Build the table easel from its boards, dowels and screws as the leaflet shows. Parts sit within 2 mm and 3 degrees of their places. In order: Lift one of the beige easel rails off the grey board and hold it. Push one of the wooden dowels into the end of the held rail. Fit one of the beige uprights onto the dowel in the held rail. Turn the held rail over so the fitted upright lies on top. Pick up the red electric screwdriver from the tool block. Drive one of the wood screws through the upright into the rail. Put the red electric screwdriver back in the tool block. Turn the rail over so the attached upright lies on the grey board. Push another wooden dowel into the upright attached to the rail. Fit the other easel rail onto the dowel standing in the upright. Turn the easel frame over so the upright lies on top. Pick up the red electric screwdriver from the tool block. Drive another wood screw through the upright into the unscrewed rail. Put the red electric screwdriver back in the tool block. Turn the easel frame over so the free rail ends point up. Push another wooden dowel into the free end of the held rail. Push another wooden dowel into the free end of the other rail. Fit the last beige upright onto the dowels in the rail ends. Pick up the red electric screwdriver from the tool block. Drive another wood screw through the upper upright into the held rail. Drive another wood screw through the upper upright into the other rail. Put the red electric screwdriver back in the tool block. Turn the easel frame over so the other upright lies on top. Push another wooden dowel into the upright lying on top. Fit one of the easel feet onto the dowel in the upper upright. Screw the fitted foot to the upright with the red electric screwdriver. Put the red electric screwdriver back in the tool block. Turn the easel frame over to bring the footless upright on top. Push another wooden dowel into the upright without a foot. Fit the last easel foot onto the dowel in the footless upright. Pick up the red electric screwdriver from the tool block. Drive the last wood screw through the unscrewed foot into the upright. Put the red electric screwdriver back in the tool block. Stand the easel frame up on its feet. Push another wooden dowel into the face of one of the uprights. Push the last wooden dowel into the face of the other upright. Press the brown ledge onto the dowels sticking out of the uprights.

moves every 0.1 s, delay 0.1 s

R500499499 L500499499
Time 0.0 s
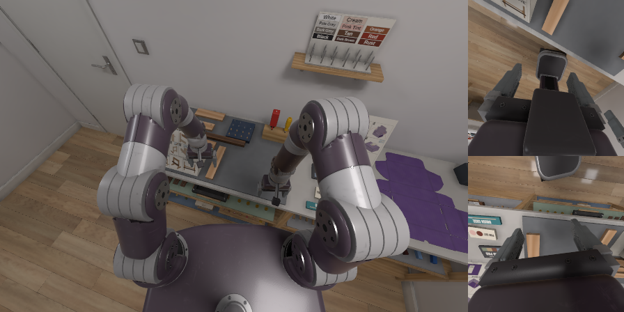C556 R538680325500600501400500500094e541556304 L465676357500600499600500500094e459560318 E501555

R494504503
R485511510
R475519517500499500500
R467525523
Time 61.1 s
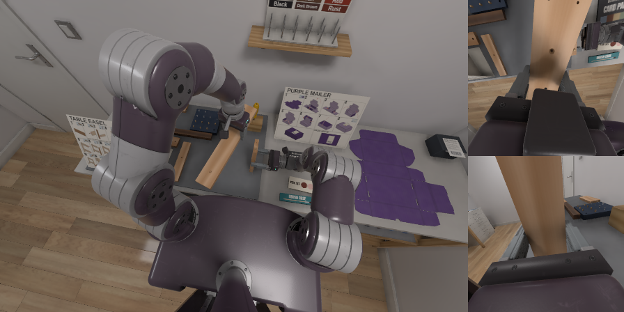C563 R521698354401499516516500599070e571637317 L501648349503600507592500462060e476542303 E510562

L499528498495484501500
L499516498497490501500
L499507498498495501500
L499502499
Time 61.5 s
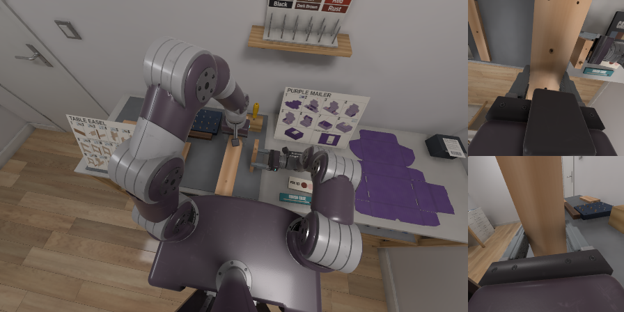C563 R521698353401499516516500599070e571637317 L501659348500600501599500483060e479547309 E510562

L499500499
hold
hold
hold
hold
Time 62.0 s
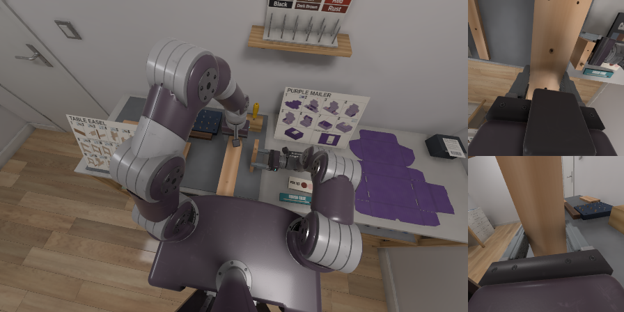C563 R521698354401499516516500599070e571637317 L501660348500600501599500483060e479547309 E510562

L499499499
hold
hold
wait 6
L511502496499500500500
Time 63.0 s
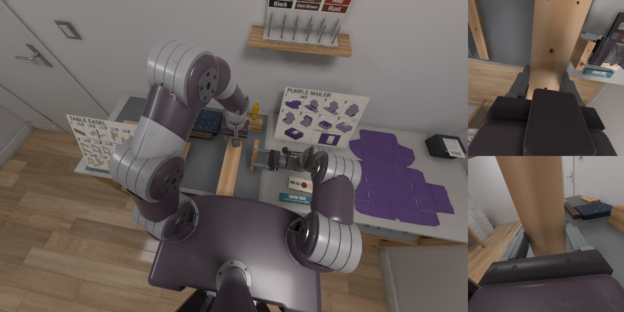C563 R521698353401499516516500599070e571637317 L501660348500600501599500483060e479547309 E510562

L525505492
L537507489498500500500
L542509488497500499500
L536511490498500499500
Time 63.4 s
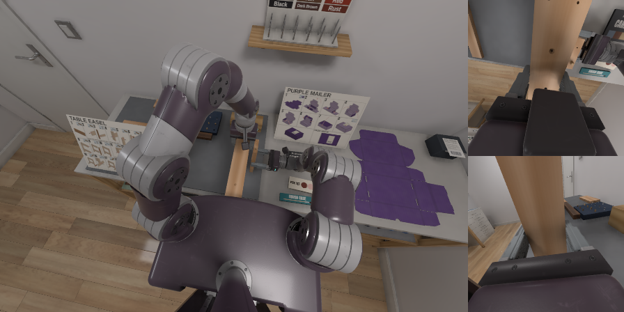C563 R521698354401499516516500599070e571637317 L513663345499600499599500484060e488552310 E510562

L525511492
L512509495499500499500
L503507498
L499506499
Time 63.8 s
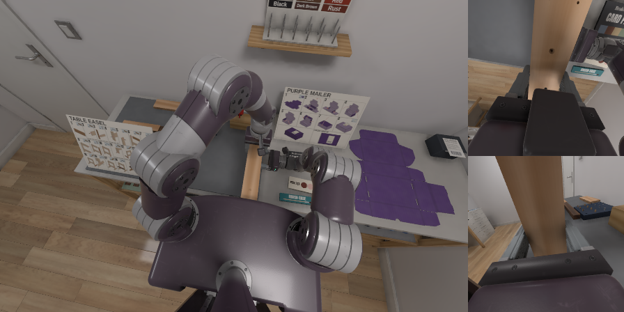C563 R521698353401499516516500599070e570637317 L522668342500600497599499484060e493556311 E510562

L499504499
L499504499
L499505500
L499505500
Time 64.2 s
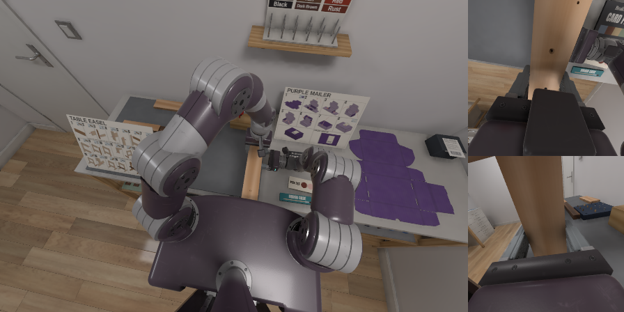C563 R521698354401499516516500599070e571637318 L522669343500600498599499484060e494556312 E510562

hold
hold
hold
L498503500
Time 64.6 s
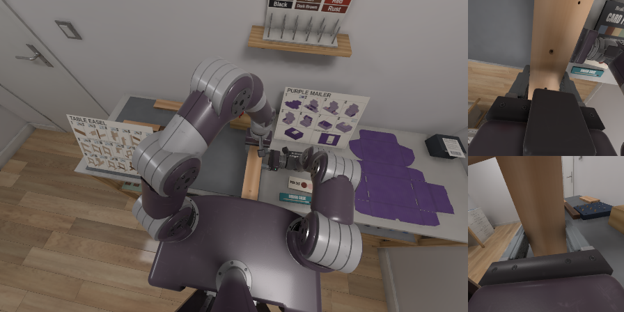C563 R521698354401499517517500599070e571637318 L522669343501600498599499484060e494556312 E510562

L497502499
L498502498
L499502497
L500502497
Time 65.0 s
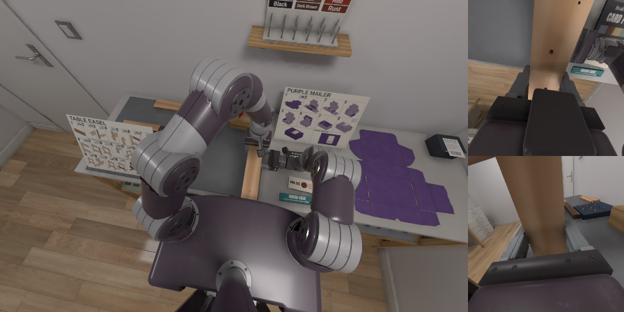C563 R521698354401499516516499599070e571637317 L522669343501600498599499484060e494556312 E510562

L501502498
L501502499
L501502501
L500502502
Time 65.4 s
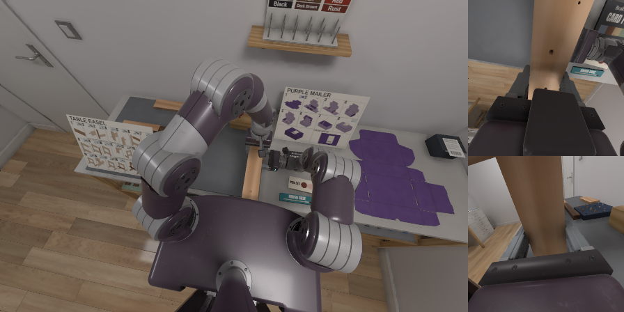C563 R522698354401498516516500599070e571637317 L523669343500600498599499484060e494556312 E510562

L498503502
L497502501
L497502500
L497502499
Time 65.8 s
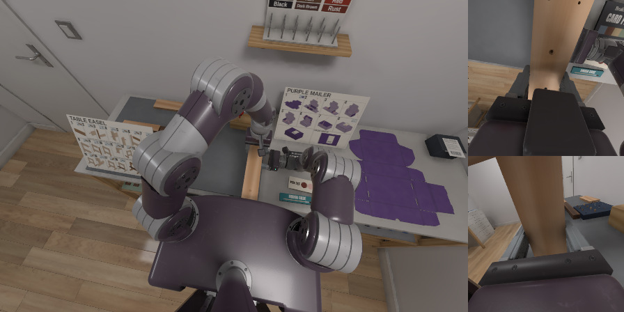C563 R521698354401499517517500599070e571637317 L522669343501600498599499484060e494556312 E510562

L497501496
L499500495
L500501495
L500502497
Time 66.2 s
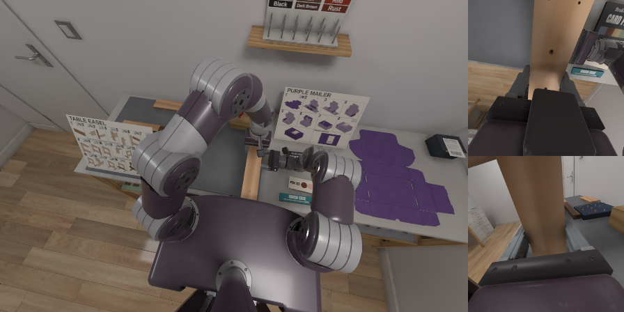C563 R521698353401499516516499599070e571637317 L522670343501600498599499484060e494556311 E510562

hold
hold
hold
L499503497
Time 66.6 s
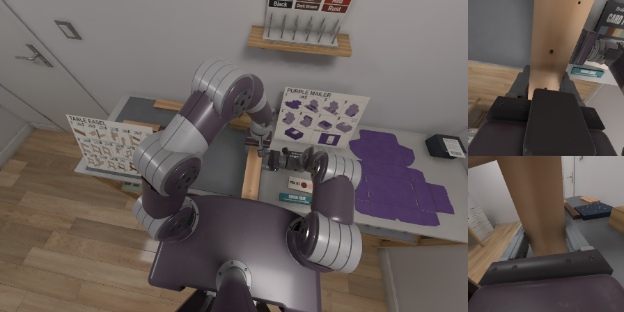C563 R521698353401499516516499599070e571637317 L522670343500600498599499484060e494557312 E510562

L499504497
L499505497
L499505497
L499502497
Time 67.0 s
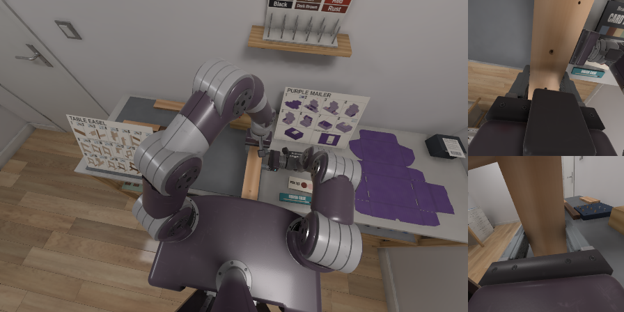C563 R521698353401499516516498599070e571637317 L522671343500600497599500484060e495557313 E510562

L499500498500500499518
hold
L500499498
hold
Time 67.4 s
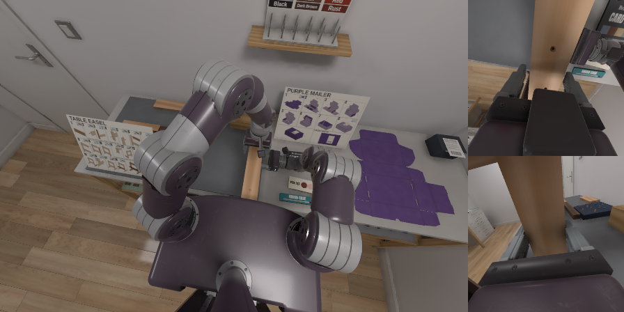C563 R521698353401499516516500599070e571637317 L522671343500600497599500484078e494557312 E510562

L499498499
L499492500
L500484501500500500460
L501480508500500500460
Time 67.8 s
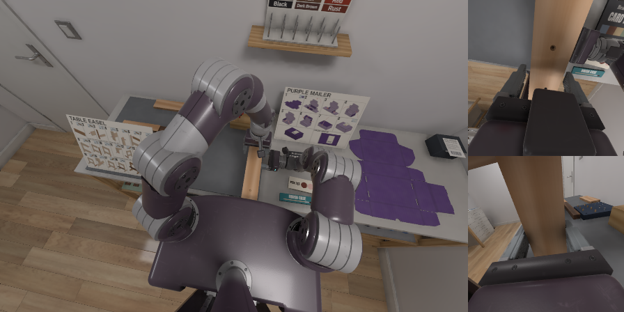C563 R521698353401499516516499599070e571637317 L522668343500600497599499484073e493555311 E510562

L501481515500500500460
L502489516501500500490
L500506508500500500490
L500510503500500500490
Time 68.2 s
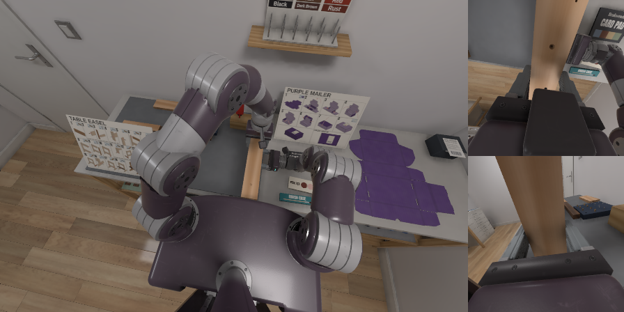C563 R521698353401499517517500599070e571636317 L523664348500600497599499484059e493556313 E510562

L500508500
L500510499
L499513500
L499515501
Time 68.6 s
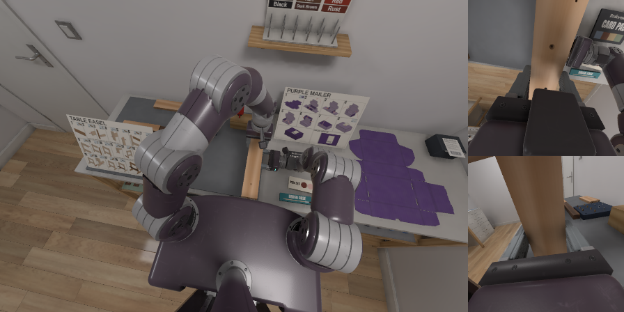C563 R522699354401499517517499599070e571637318 L523666349500600497599500484060e493557315 E510562

L499516500
hold
L499514499
hold
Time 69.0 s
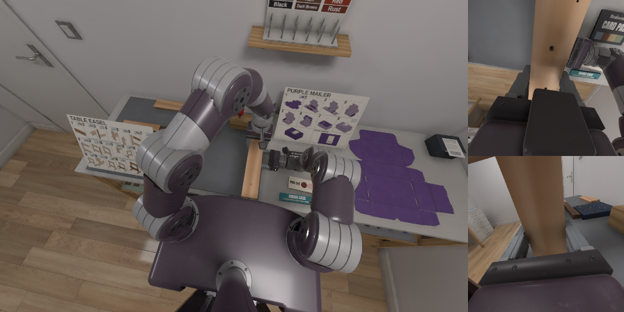C563 R522699354401499517517499599070e571637318 L523667349500600498599499484060e494558315 E510562

L499513499
hold
hold
hold
L499499499
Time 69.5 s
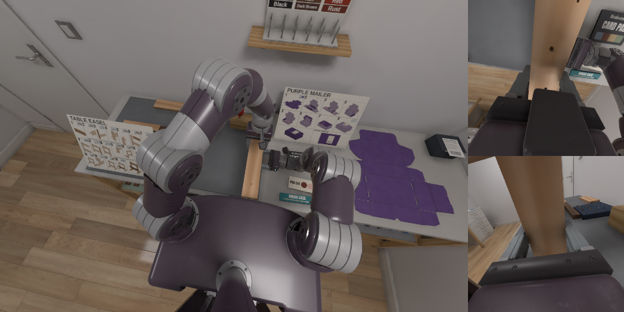C563 R522698354401499517517499599070e571637318 L523667349500600498599500484059e494558315 E510562

L498487501500500500500
L495477513503500499500
L491476527506499499500
L489485538508499499500
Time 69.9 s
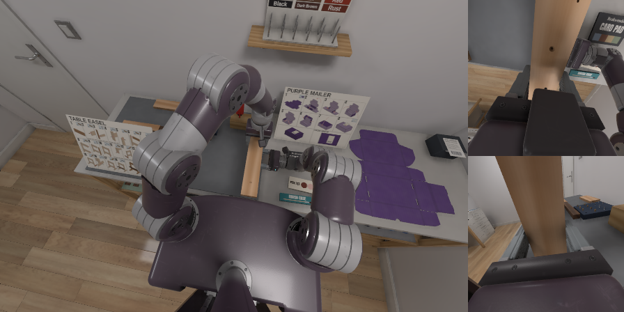C563 R521698353401499516516500599070e570636317 L522663351501600500599499484059e491555313 E510562

L487494546509499499500
L487499549510499499500
L487501550511499499500
L487503549511499498500
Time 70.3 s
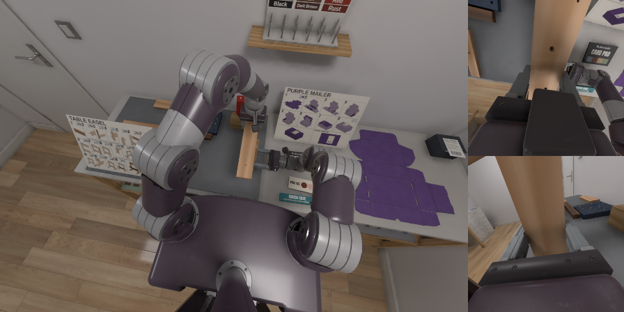C563 R521698353401499517517500599070e571636317 L517660373503599515599500485059e487558320 E510562

L486504548511499498504
L486506548511499499500
L487509548511499499510
L488511548511499498505
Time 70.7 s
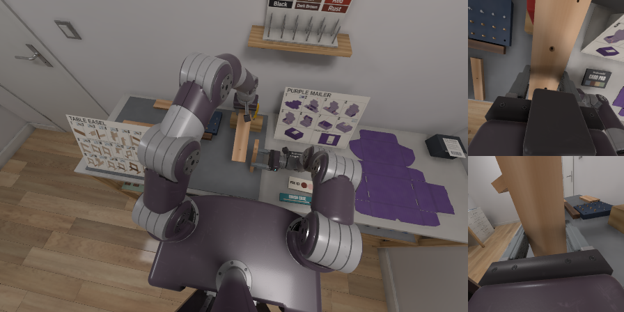C563 R521698353401499517517500599070e571636317 L511662392504596529599500486059e485563326 E510562

L488512546511499498500
L489510538509499499506
L492507528507500499500
L495504517505500499500
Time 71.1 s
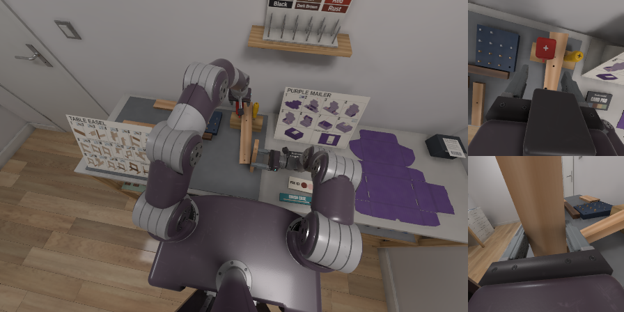C563 R521698353401499517517500599070e571636317 L506668413506590543599500488071e482576335 E510562

L497501507
L499500502
L500500500501500500500
hold
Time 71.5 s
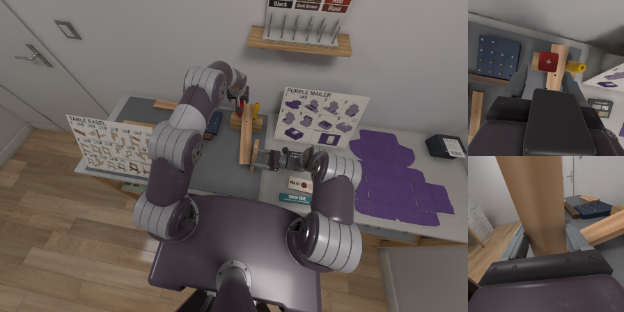C563 R521698353401499517517500599070e571636317 L505669417506589546599499488071e481577336 E510562

hold
hold
hold
hold
